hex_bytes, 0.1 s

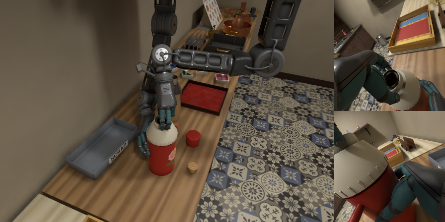R -19 693 635, 63 47 -62, -70 0 -72, 96, tips 15 -14 122, 21 103 125, 5 101 126, -12 97 123. L -2 547 628, -1 100 0, -22 0 98, 62, tips 16 -9 124, 24 -87 125, 6 -85 125, -10 -43 56. Base. Camera 802, 2 63 78, 100 -3 0

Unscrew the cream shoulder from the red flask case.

8008008008008008001B28008008008008008008008008008008008007F88047FF7FE80485E40C7F380280080080080080C7F580080080D81A800800800
